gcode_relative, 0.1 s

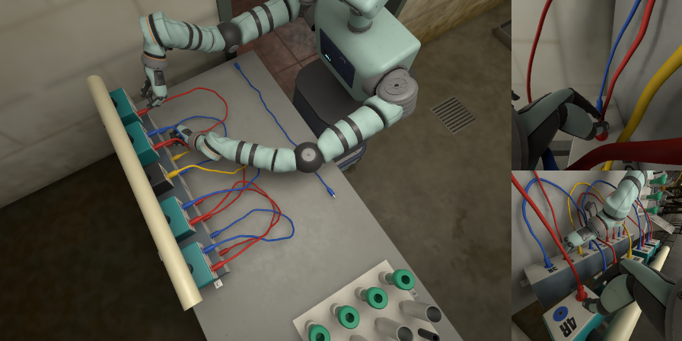R 742 -131 240, 70 -28 -66, 0 92 -39, 11, tips 13 22 104, 13 56 105, 5 36 62. L 743 -80 53, 69 -25 -68, 2 94 -33, 0, tips 16 -32 104, 14 -46 104, 5 -37 54. Base. Camera 685 434 912, -15 -30 -94, -87 50 -2

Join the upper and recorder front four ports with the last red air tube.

T1 G91 G1 X-0.3 Y0.0 Z0.2
T2 G91 G1 X1.6 Y0.9 Z0.6
T2 M100 (middle) 0.0 -1.0 -0.4
